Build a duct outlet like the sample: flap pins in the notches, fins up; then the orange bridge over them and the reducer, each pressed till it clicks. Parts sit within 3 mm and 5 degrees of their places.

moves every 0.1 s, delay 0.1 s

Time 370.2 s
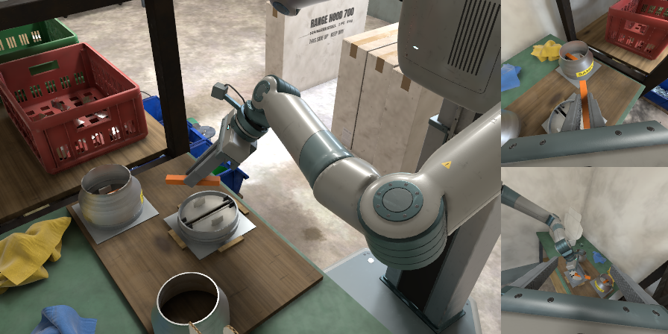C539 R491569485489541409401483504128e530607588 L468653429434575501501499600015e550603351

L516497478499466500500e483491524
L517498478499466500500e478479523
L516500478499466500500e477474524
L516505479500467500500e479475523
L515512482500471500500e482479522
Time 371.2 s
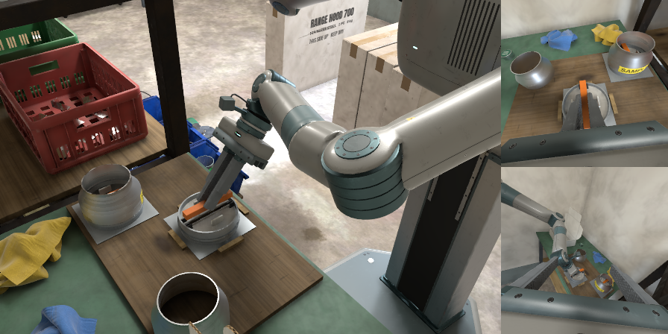C539 R491569485489541409401483504128e530607588 L476659416448575459438500578015e540595365

hold
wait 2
L501500500
L500502500e497496504
L500505500e496493504
L500506500e495490504
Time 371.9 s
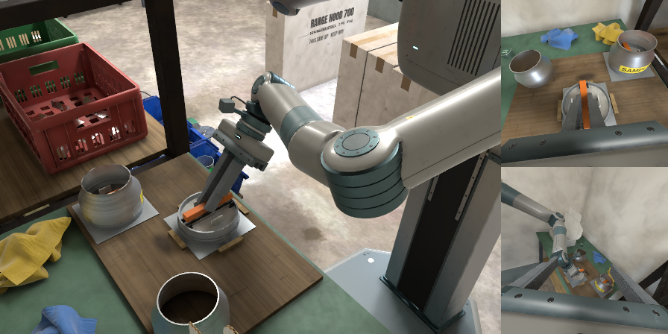C539 R491569485489541409401483504128e530607588 L476660416448575459438500578015e540595365

L501506500e496493504
L501506499
L502506499
L502507499
L502507500
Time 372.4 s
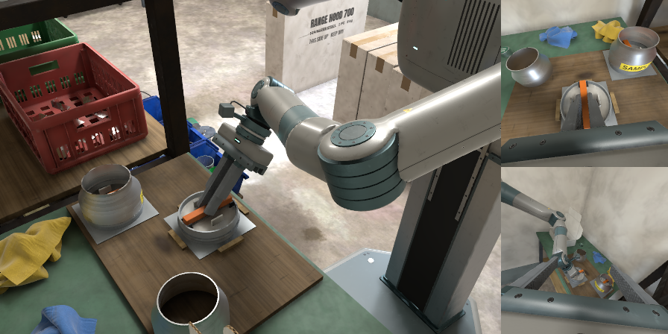C539 R491569485489541409401483504128e530607589 L476663416448575459438500578015e539592366

L502509500
L502511500
L502513500
L502516500
L502517499
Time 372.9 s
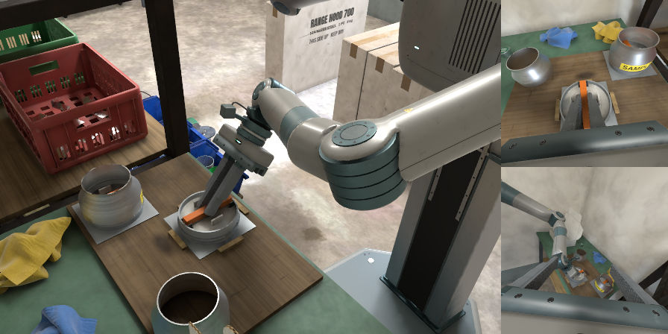C539 R491569485489541409402483504128e530607588 L476663416447574458438500578015e539593366

L502520499
L500500499500500499500
R499500499 L501500499
hold
hold
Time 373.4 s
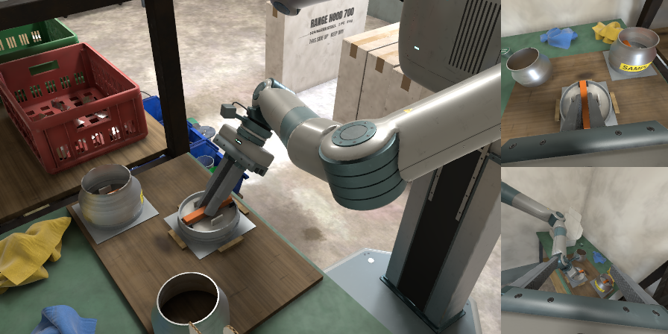C539 R490570484489541409401484504128e530607589 L476663416447573458438500578015e539593367

hold
hold
L502500500501501498519
hold
hold
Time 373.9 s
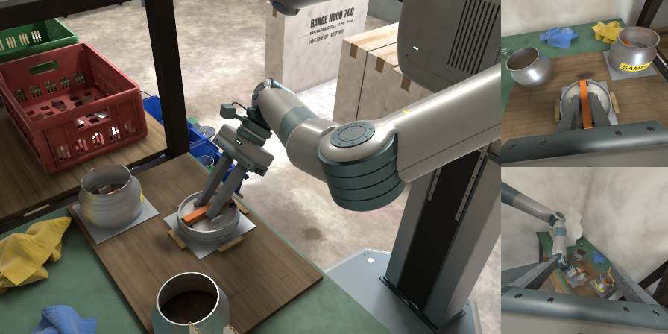C539 R491569485489541409401483504128e530607589 L476664416447574458438500578034e539593366

hold
L502495499
L502485499e495482499
L502474494500501500500e493468494
L504462483500504500500e497458479
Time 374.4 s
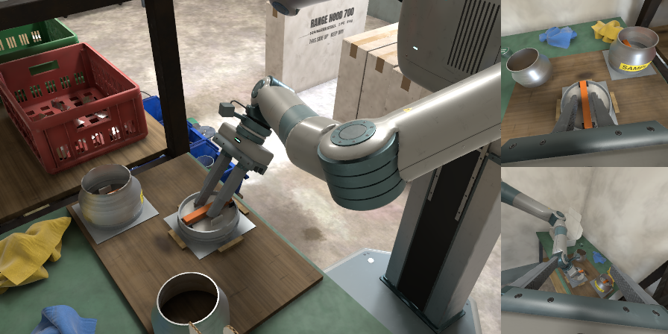C539 R491569485489541409401483504128e530607589 L476662416448575459438500579034e539592366

L507459469500508500500e507458459
L510466452500512500500e520462439
L512478439500515499500
L514488432500517499500
L515493429501518499500
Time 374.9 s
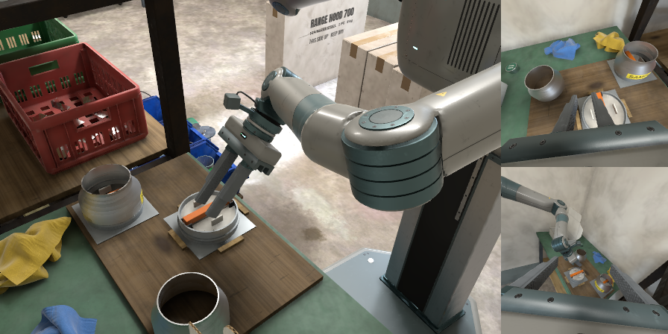C539 R491569484489541409401483504128e530607588 L478650401443575466449500586034e542577350

L515495429501519499500e559479423
L515495429500519499500e565482427
L515495430500519499500
L515496434500517500500
L513496444500515500500
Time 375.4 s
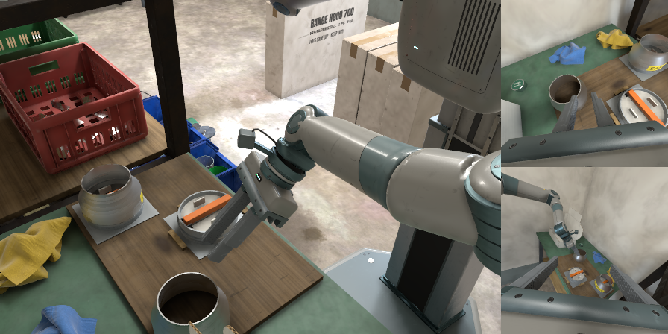C539 R491569484489541409401483504128e530607588 L483648374438576481472501596034e564569320

L511497458500511500500
L507497474500507500500
hold
hold
hold
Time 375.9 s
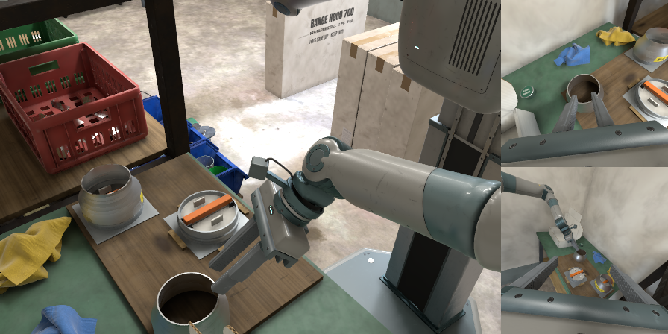C539 R491569485489541409401483504128e531607588 L486647361436576489484500599034e581566308

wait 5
L501500500
hold
hold
hold
L494502498500500500540e494497503
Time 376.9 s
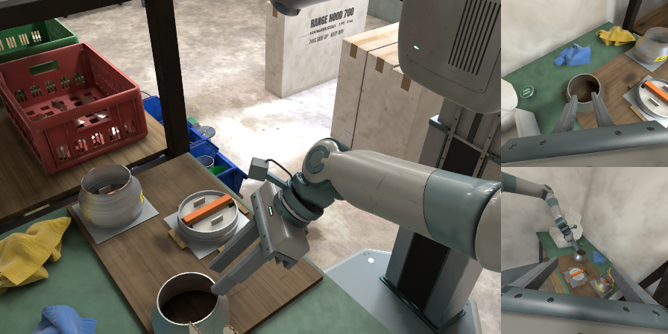C539 R491569485489541409401483504128e530607588 L486647361436576489484501599034e581566307

L487504497500500500540
L479506495501500500540
L475506496501500500540
L474507495501500500540
L476510495500500501520
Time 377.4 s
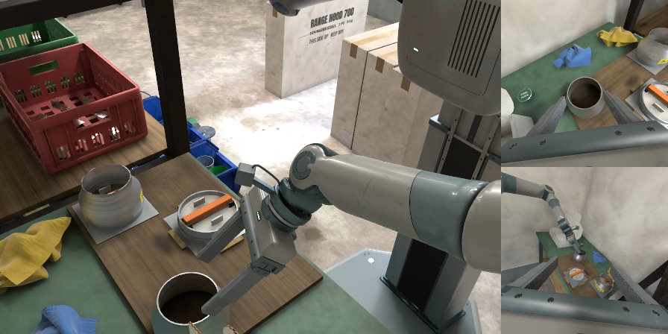C539 R491569485489541409401483504128e530608589 L481649360436576489484500599108e578566309

L482515496e489509508
L488520497
L493522498
L497521500
L499515500500500500500
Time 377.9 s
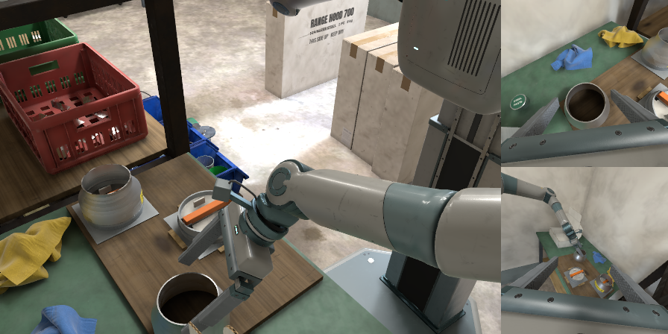C539 R491569485489541409401483504128e530607588 L473656358436576490484500599128e574571313

L500508500
hold
hold
hold
hold
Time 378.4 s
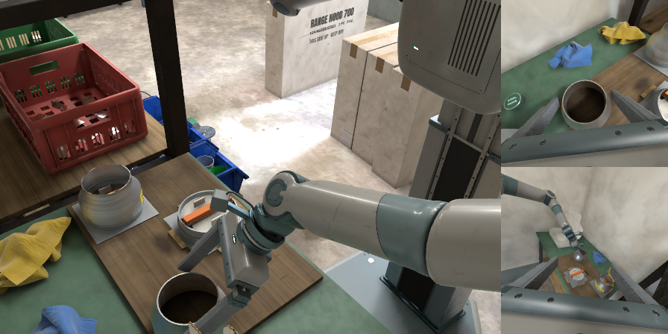C539 R491569485489541409401483504128e530607588 L473659358436576490484500599128e574573313

L502499499500500500460
L502499499500500500460
L502499499500500500460
L501499500500500500490
L501493500500500500490
L501484500500500500490
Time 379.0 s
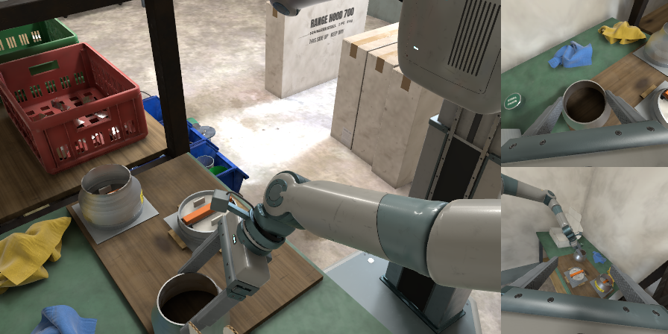C539 R491569485489541409401483504128e530607588 L473659358436576490484500599102e574573313

L501471505e498479499
L502459513500501500500e496471500
L503456529500503500500e490472505
L504464546500504500500e482480512
L504477559500505500500e474488519
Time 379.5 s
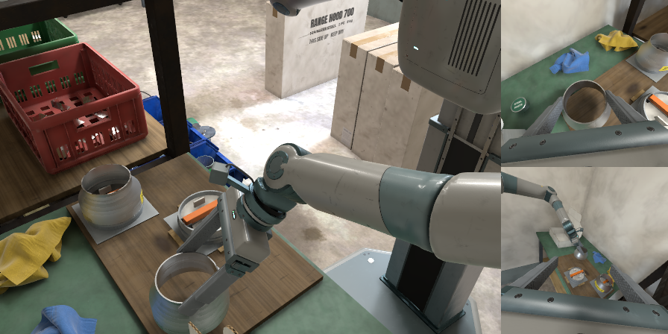C539 R491569484489541409401483504128e530607588 L473646365436576491486500599102e571564314

L504487567500506501500e469497525
L504492570500506501500e467501528
L505494572500507500500e466503531
L506496572501507500500e465504535
L506496572501507500500
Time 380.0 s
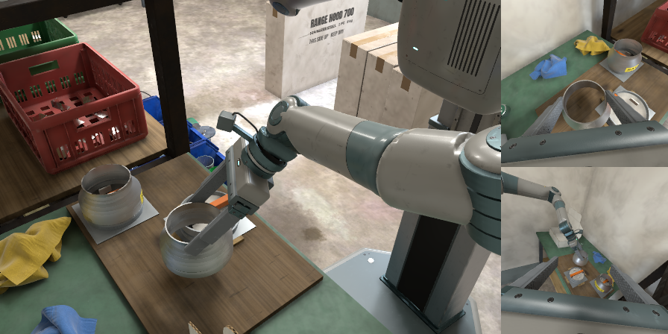C539 R491570485489541409401483504128e530607588 L474643389435576495493500600102e562564322

L505497569500506500500
L505500566500506500500e468509540
L505506555500505501500e474512535
L504513538e482514526
L503515521e490514516
